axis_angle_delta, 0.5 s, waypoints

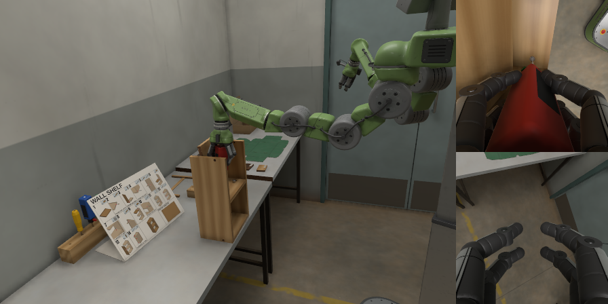R 579 -545 523, 41 -29 -87, 2 -95 33, 21, tips 19 -19 147, 18 19 147, -18 19 147, -18 -18 147. L 653 391 357, 0 11 -99, -90 -43 -5, 21, tips 20 17 144, 18 -20 145, -18 -16 144, -18 15 144. Base. Camera -244 1197 862, 68 -64 -35, -71 -70 -8

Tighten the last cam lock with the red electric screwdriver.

right position: 0.0 -0.1 0.0; rotation: 0.76 -0.64 -0.09 0.1; thumb: 0.0 0.0 0.0; index: 0.0 0.0 0.0; middle: 0.0 0.1 0.0; ring: 0.0 0.0 0.0
left position: 0.3 -0.3 2.8; rotation: -0.36 0.05 -0.93 2.7; gripper: 0.7; thumb: -0.2 -3.3 -1.9; index: -0.1 4.9 -3.6; middle: -0.1 4.4 -3.3; ring: -0.1 -4.3 -3.1
base: 0.0 0.0 0.0
